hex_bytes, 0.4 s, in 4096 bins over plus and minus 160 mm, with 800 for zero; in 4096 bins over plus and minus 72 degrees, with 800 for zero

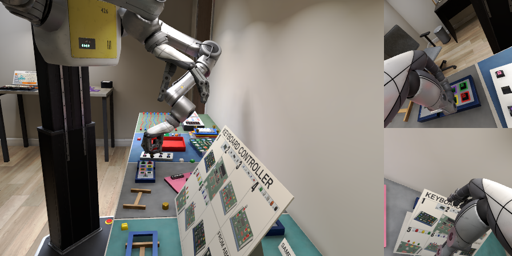R -20 125 728, 6 100 -1, 99 -6 -16, 104, tips 9 -10 133, 25 112 135, 7 113 135, -11 113 131. L -143 415 1002, -9 100 -4, 93 10 36, 0, tips 19 -44 122, 20 -58 124, 7 -48 69, -11 -45 62. Base. Camera 480, 2 28 96, 100 -6 0

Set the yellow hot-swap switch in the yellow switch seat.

8007FB7FD80080080000080080080080080080080080080080080080077E7A687880B8138BAFFF800800800800800800800800800800800800800800800
